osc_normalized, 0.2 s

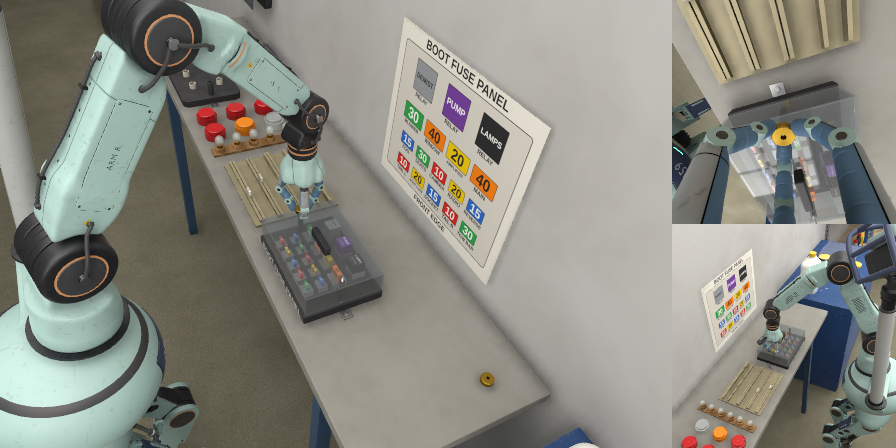R 429 113 972, 1 0 -100, 68 -73 1, 20, tips 0 -18 146, 15 8 146, -15 9 146. Base. Camera 61 -675 1753, 37 63 -69, 89 -44 7

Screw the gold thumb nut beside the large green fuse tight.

[-0.002, 0.006, -0.001, 0.013, 0.007, -0.674, 0.93, 0.000, 0.000, 0.000, 0.000, 0.000, 0.000, 0.000, 0.000, 0.000, 0.000, 0.000, 0.000]
